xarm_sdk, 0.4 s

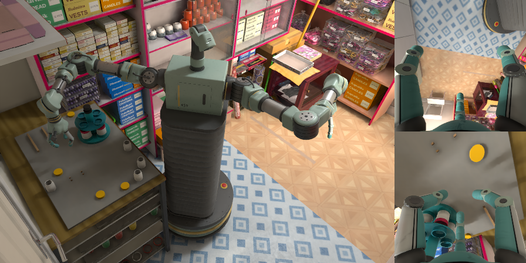R 312 -598 141, 0 1 -100, -21 -98 0, 54, tips 0 -35 146, 30 18 146, -30 18 146. L 49 607 244, 0 0 -100, 0 -100 0, 142, tips 0 82 147, 71 -41 147, -71 -41 147. Base. Camera 1243 195 1270, -70 -11 -70, -17 98 3
right.set_servo_cartesian([312.5, -598.3, 140.6, -179.7, 0.3, -12.4])
right.set_gripper_position(326)
right.move_thumb(0.0, -35.3, 146.3)
right.move_index(30.3, 17.6, 146.1)
right.move_middle(-30.4, 18.0, 146.2)
left.set_servo_cartesian([49.3, 606.6, 244.5, 179.9, 0.1, 0.0])
left.set_gripper_position(850)
left.move_thumb(0.0, 82.0, 146.6)
left.move_index(71.1, -41.0, 146.5)
left.move_middle(-71.1, -41.0, 146.5)
base.move(0.0, 0.0, 0.0)

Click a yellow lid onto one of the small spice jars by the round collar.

right.set_servo_cartesian([394.4, -613.2, 82.3, -179.8, -0.1, -10.7])
right.set_gripper_position(325)
right.move_thumb(0.0, -35.4, 146.2)
right.move_index(30.5, 17.8, 146.1)
right.move_middle(-30.1, 17.8, 146.4)
left.set_servo_cartesian([49.3, 606.7, 244.6, 179.9, 0.1, 0.0])
base.move(0.1, -0.1, 0.0)
